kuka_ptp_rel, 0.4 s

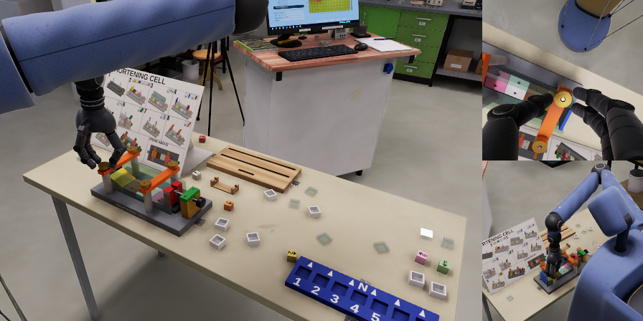R joints 100 30 -108 134 -73 -3 83, 514 -72 140, -1 3 -100, -31 95 4, 32, tips 0 -28 176, 15 27 178, -15 27 178. Torso joints 784. Base. Camera -103 -864 727, 75 40 -53, 48 -88 2

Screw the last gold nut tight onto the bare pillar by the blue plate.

PTP_REL {A1 0.79, A2 -1.09, A3 -1.16, A4 -1.00, A5 0.57, A6 1.30, A7 -40.58}
GRIP(32.3)
SET_torso({t1 1.6})
